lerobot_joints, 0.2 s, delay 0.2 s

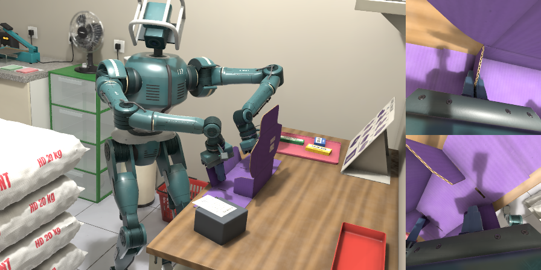R joints 82 11 -86 68 -89 76 -125, 532 35 878, -1 29 -96, 2 -96 -29, 0. L joints 105 45 -122 113 -117 72 -71, 489 246 868, 38 25 -89, 55 -84 0, 2. Torso joints 351. Base. Camera 1725 -812 1569, -79 50 -34, 51 86 8
{"right_j1.pos": 81.8, "right_j2.pos": 10.6, "right_j3.pos": -86.0, "right_j4.pos": 68.1, "right_j5.pos": -88.8, "right_j6.pos": 75.5, "right_j7.pos": -125.0, "right_grip.pos": 0, "left_j1.pos": 104.8, "left_j2.pos": 44.7, "left_j3.pos": -122.4, "left_j4.pos": 113.1, "left_j5.pos": -116.7, "left_j6.pos": 72.2, "left_j7.pos": -71.5, "left_grip.pos": 2, "t1.pos": 351.2, "forward.pos": 0.0, "left.pos": 0.0, "turn_left.pos": 0.0}

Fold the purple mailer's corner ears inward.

{"right_j1.pos": 81.5, "right_j2.pos": 10.1, "right_j3.pos": -86.1, "right_j4.pos": 67.8, "right_j5.pos": -88.3, "right_j6.pos": 76.3, "right_j7.pos": -125.5, "right_grip.pos": 1, "left_j1.pos": 104.2, "left_j2.pos": 44.7, "left_j3.pos": -122.7, "left_j4.pos": 112.4, "left_j5.pos": -116.4, "left_j6.pos": 71.3, "left_j7.pos": -72.1, "left_grip.pos": 0, "t1.pos": 350.8, "forward.pos": 0.1, "left.pos": 0.0, "turn_left.pos": 0.0}
